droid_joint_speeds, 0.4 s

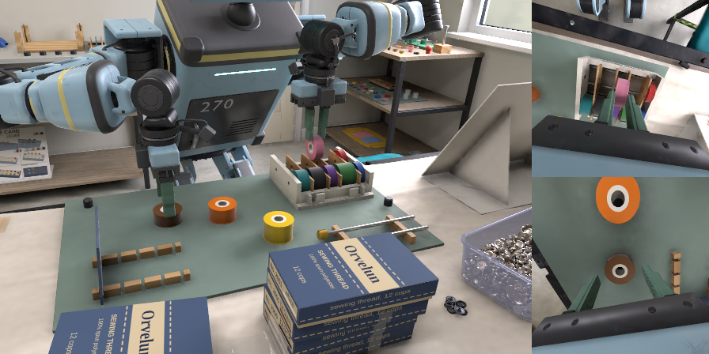R joints 118 66 -78 125 -89 96 -22, 433 -299 52, 0 0 -100, 99 -17 0, 74. L joints 148 25 -98 117 109 -83 81, 410 61 120, 0 0 -100, 15 99 1, 20. Torso joints 266. Base. Camera 1150 -496 454, -78 45 -44, 49 87 2

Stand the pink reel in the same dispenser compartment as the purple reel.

[-0.14, 0.00, -0.06, 0.00, -0.15, -0.12, 0.00, 0.33, -0.15, -0.01, -0.11, 0.06, -0.21, 0.11, 0.07, 0.88, 0.000, 0.000, 0.000, 0.000]
